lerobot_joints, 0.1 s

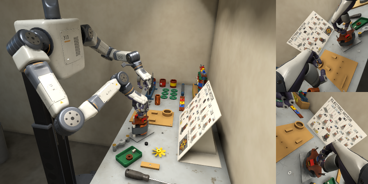R joints 35 17 -65 109 11 -86 54, 463 24 140, -2 -1 -100, 97 26 -2, 1, tips 16 40 122, 23 58 123, 5 55 123, -10 43 56, -22 42 51. L joints 5 60 -22 126 48 -60 14, 434 249 180, 1 0 -100, -87 50 0, 10, tips 17 -29 106, 17 -65 108, 6 -44 74, -10 -40 66, -22 -39 60. Torso joints 905. Base. Camera 668 -846 644, -22 89 -39, 97 24 -1
{"right_j1.pos": 35.2, "right_j2.pos": 17.3, "right_j3.pos": -65.1, "right_j4.pos": 109.3, "right_j5.pos": 11.0, "right_j6.pos": -85.7, "right_j7.pos": 54.2, "right_grip.pos": 1, "right_thumb_x.pos": 16.1, "right_thumb_y.pos": 40.3, "right_thumb_z.pos": 121.9, "right_index_x.pos": 23.3, "right_index_y.pos": 57.7, "right_index_z.pos": 123.4, "right_middle_x.pos": 5.5, "right_middle_y.pos": 55.0, "right_middle_z.pos": 122.7, "right_ring_x.pos": -10.2, "right_ring_y.pos": 42.9, "right_ring_z.pos": 56.1, "right_little_x.pos": -22.1, "right_little_y.pos": 42.1, "right_little_z.pos": 50.9, "left_j1.pos": 5.4, "left_j2.pos": 59.8, "left_j3.pos": -22.2, "left_j4.pos": 126.2, "left_j5.pos": 48.3, "left_j6.pos": -59.9, "left_j7.pos": 14.0, "left_grip.pos": 10, "left_thumb_x.pos": 17.4, "left_thumb_y.pos": -29.3, "left_thumb_z.pos": 106.3, "left_index_x.pos": 17.5, "left_index_y.pos": -64.8, "left_index_z.pos": 107.7, "left_middle_x.pos": 6.2, "left_middle_y.pos": -43.6, "left_middle_z.pos": 73.9, "left_ring_x.pos": -10.2, "left_ring_y.pos": -40.1, "left_ring_z.pos": 65.9, "left_little_x.pos": -21.7, "left_little_y.pos": -39.1, "left_little_z.pos": 59.5, "t1.pos": 905.0, "forward.pos": 0.0, "left.pos": 0.0, "turn_left.pos": 0.0}

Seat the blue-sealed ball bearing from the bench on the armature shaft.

{"right_j1.pos": 33.8, "right_j2.pos": 17.4, "right_j3.pos": -68.0, "right_j4.pos": 107.8, "right_j5.pos": 5.4, "right_j6.pos": -84.0, "right_j7.pos": 55.4, "right_grip.pos": 0, "right_thumb_x.pos": 17.3, "right_thumb_y.pos": 52.9, "right_thumb_z.pos": 117.6, "right_index_x.pos": 21.8, "right_index_y.pos": 52.3, "right_index_z.pos": 122.2, "right_middle_x.pos": 5.7, "right_middle_y.pos": 51.8, "right_middle_z.pos": 120.7, "right_ring_x.pos": -10.3, "right_ring_y.pos": 43.2, "right_ring_z.pos": 56.1, "right_little_x.pos": -21.4, "right_little_y.pos": 41.3, "right_little_z.pos": 51.4, "left_j1.pos": 5.5, "left_j2.pos": 59.8, "left_j3.pos": -22.1, "left_j4.pos": 126.2, "left_j5.pos": 48.4, "left_j6.pos": -59.9, "left_j7.pos": 14.0, "left_grip.pos": 11, "left_thumb_x.pos": 17.2, "left_thumb_y.pos": -29.8, "left_thumb_z.pos": 106.4, "left_index_x.pos": 17.1, "left_index_y.pos": -64.8, "left_index_z.pos": 107.7, "left_middle_x.pos": 6.1, "left_middle_y.pos": -43.9, "left_middle_z.pos": 73.9, "left_ring_x.pos": -10.2, "left_ring_y.pos": -40.1, "left_ring_z.pos": 65.9, "left_little_x.pos": -21.7, "left_little_y.pos": -39.6, "left_little_z.pos": 59.3, "t1.pos": 903.5, "forward.pos": 0.0, "left.pos": 0.0, "turn_left.pos": 0.0}
